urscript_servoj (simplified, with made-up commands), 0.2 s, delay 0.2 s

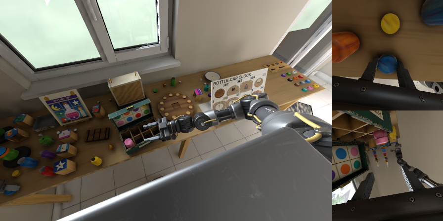R joints 46 43 -98 110 7 10 -136, 400 -19 165, 17 97 -15, -99 17 0, 64. L joints 68 61 -121 49 -42 21 -99, 413 698 13, 1 0 -100, -16 -99 0, 41. Torso joints 806. Base. Head -20 54. Camera 118 -25 732, 55 -20 -81, -34 -94 0
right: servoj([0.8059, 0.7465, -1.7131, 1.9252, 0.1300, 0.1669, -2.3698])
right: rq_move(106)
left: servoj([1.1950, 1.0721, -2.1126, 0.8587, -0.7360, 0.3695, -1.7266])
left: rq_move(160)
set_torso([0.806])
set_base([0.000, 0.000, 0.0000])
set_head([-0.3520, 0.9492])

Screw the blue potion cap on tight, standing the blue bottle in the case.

left: servoj([1.3596, 1.1725, -2.1064, 1.0153, -0.8763, 0.2845, -1.7360])
left: rq_move(183)
set_base([0.000, 0.000, -0.0002])
set_head([-0.3499, 0.9491])
